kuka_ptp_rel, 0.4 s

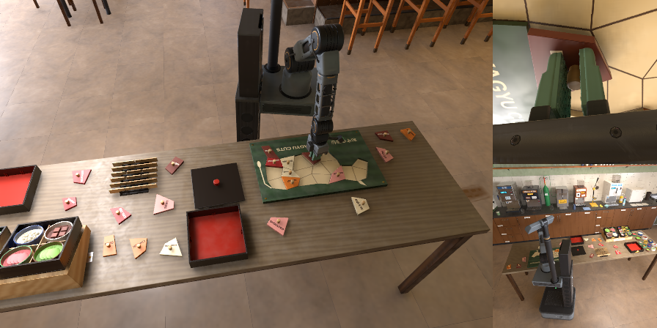R joints 72 39 128 1 12 -98, 165 -320 31, 1 -1 -100, 42 -91 1, 13. Torso joints 564. Base. Camera -51 -1318 1148, -6 63 -77, 100 10 0

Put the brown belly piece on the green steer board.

PTP_REL {A1 0.05, A2 1.15, A3 -0.17, A4 0.11, A5 -0.97, A6 -0.16}
GRIP(0.0)
